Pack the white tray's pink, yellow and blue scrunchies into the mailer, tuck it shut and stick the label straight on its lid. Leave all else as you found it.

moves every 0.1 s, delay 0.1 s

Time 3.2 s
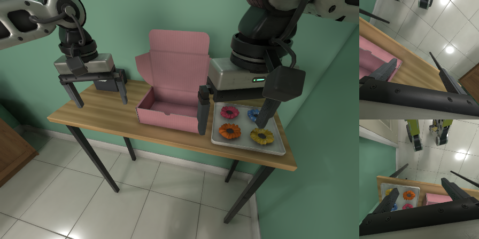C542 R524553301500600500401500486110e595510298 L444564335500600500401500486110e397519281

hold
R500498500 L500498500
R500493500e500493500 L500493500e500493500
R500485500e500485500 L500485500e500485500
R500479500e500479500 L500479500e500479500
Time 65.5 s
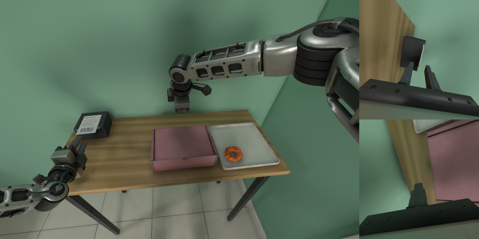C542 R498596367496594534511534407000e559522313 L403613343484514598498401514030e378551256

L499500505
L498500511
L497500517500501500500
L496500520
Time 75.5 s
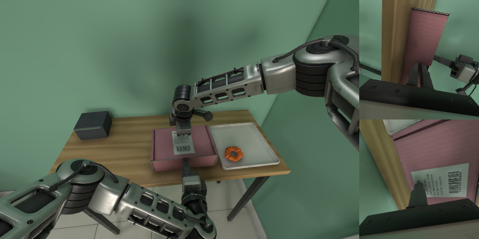C542 R500613353496596529511529405000e562527314 L504620322489526596497403525008e446576284

R503508478494500499500
R503508477494500499500
R503508475493500499500
R503508475493500499500 L499500503
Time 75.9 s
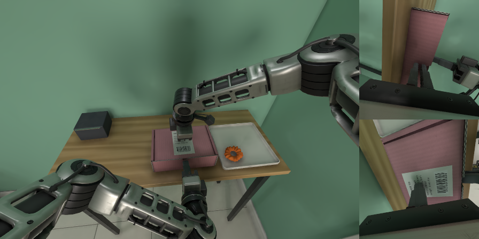C542 R500613346497597525511525404000e564527314 L504620322489526596497403526008e446576284

R503508476493500499500
R504507476493500499500
R504507475493500499500
R504507476494500499500
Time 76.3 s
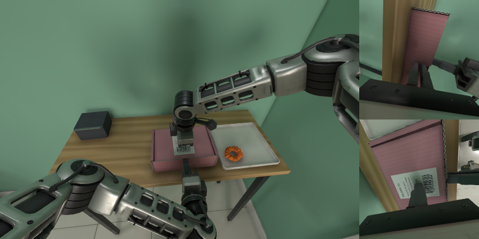C542 R501613338498598519512519402000e565527313 L504620322489526596497403526008e446576284

R503506477494500499500
R503506480494500499500
R502505485
R502505490
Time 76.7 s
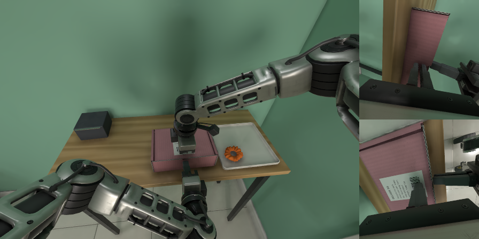C542 R502614331498599513512514402000e567527313 L504620322489526596497403526008e446576284

L499500503
hold
hold
R501497497 L497500499
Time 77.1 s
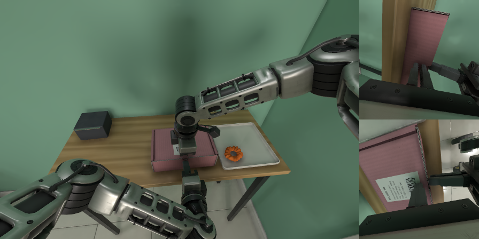C542 R502614329498599512512512401000e567527313 L504620322489526596497403526008e446576284

R502488497 L495499496
R506476502499501500500 L490493493498500500500e485502498
R512468504500502500540 L483485491496500500500
R522467508501504501540 L475475494494500499500
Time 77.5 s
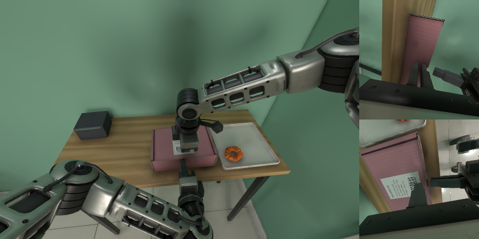C542 R504607329499599511511511401002e569524312 L500618320489528595497404527008e443577283

R530468512502506501540 L470467498492500499540
R537470514503507501540e536482483 L466466504491500499540
R538471514503507501500 L465469509490500499540
R534475512502506501500 L463472515489499499533
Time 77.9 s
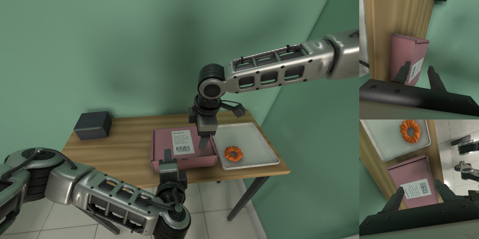C542 R518594334498599515502515401080e582517307 L487605320490539591495408539056e427569286

R528479510501505501500 L462475520489499499500
R519486507501504500500 L461476522489500499500e454465492
R511491505 L461477522489500499500
R505496502501501500500 L466480520490500498500
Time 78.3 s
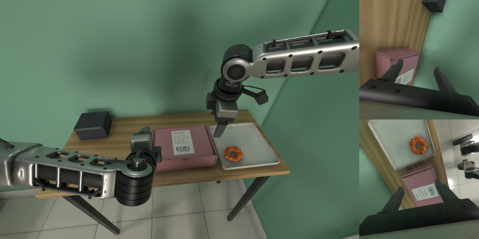C542 R528586337498599517495517402080e593514300 L471594328490554583494416554080e407556285

L472484516491500498500
L480488511494500499500
R500500501 L487493507497500500500
L494497504
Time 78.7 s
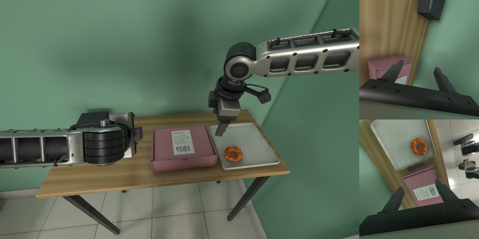C542 R529585338498598518494517402080e594514299 L460588334491563577492423563080e395546279

L499499501499499500500
L500500500
L500500500500500500500
hold
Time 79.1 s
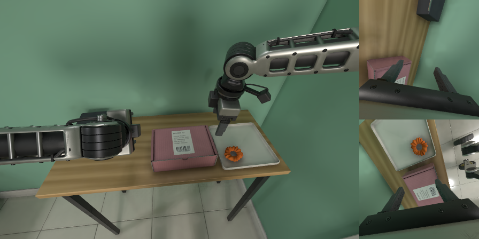C542 R529585338498598518494517402080e594514299 L459587335491564576492423564080e394545278

hold
hold
hold
hold
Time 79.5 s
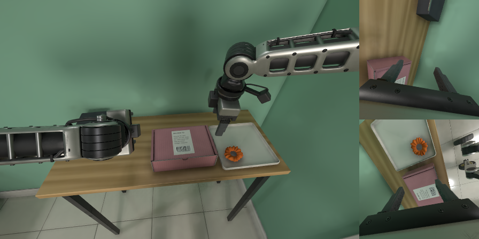C542 R529585338498598518494517402080e594514299 L459587335491564576492423564080e393545278

hold
hold
hold
hold
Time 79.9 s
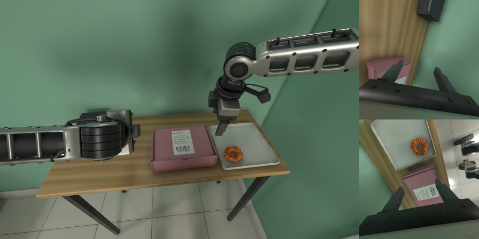C542 R529585338498598518494517402080e594514299 L459587335491564576492423564080e394545278

done
